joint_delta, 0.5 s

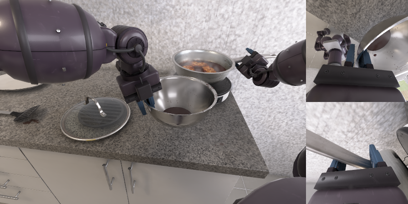R joints 54 111 -92 90 -45 -51 -66, 517 -810 1081, 84 -54 7, 36 46 -81, 62. L joints 115 12 -83 82 -72 69 -105, 486 -251 1076, -7 -21 -98, -25 -94 22, 15. Torso joints 216. Camera 191 -54 1342, 65 -49 -58, -60 -80 0

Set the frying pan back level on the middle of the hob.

R500500503490519506530491 L475443466480460448573485
